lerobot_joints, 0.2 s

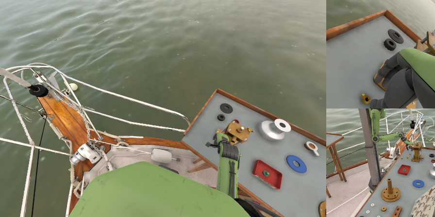R joints -12 10 113 -64 16, 420 -218 67, 0 0 -100, 98 -19 0, 31, tips 15 24 124, 24 70 125, 6 70 125, -10 40 66. Torso joints 920. Base. Camera 116 23 772, 52 19 -83, 34 -94 0
{"j1.pos": -11.9, "j2.pos": 9.7, "j3.pos": 112.7, "j4.pos": -64.4, "j5.pos": 15.8, "grip.pos": 32, "thumb_x.pos": 14.8, "thumb_y.pos": 23.7, "thumb_z.pos": 124.1, "index_x.pos": 24.0, "index_y.pos": 69.7, "index_z.pos": 125.2, "middle_x.pos": 6.0, "middle_y.pos": 70.0, "middle_z.pos": 125.5, "ring_x.pos": -9.9, "ring_y.pos": 40.4, "ring_z.pos": 66.0, "t1.pos": 919.9, "forward.pos": 0.0, "left.pos": 0.0, "turn_left.pos": 0.0}

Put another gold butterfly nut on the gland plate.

{"j1.pos": -11.9, "j2.pos": 9.8, "j3.pos": 111.9, "j4.pos": -63.8, "j5.pos": 16.2, "grip.pos": 32, "thumb_x.pos": 15.0, "thumb_y.pos": 23.5, "thumb_z.pos": 124.1, "index_x.pos": 24.0, "index_y.pos": 69.8, "index_z.pos": 125.2, "middle_x.pos": 5.9, "middle_y.pos": 70.0, "middle_z.pos": 125.4, "ring_x.pos": -9.9, "ring_y.pos": 40.4, "ring_z.pos": 65.4, "t1.pos": 919.9, "forward.pos": -0.1, "left.pos": 0.0, "turn_left.pos": 0.0}
